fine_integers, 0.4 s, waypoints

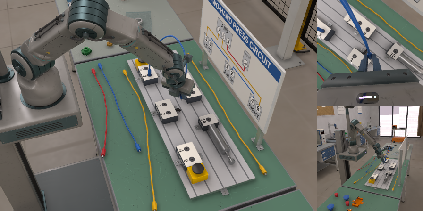R 551 -140 941, 29 26 -92, 68 -73 1, 14. Camera 132 -1070 1928, 23 66 -72, 94 -33 0
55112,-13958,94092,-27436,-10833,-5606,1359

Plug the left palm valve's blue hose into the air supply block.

51039,-9543,91055,-27618,-6699,-9543,0
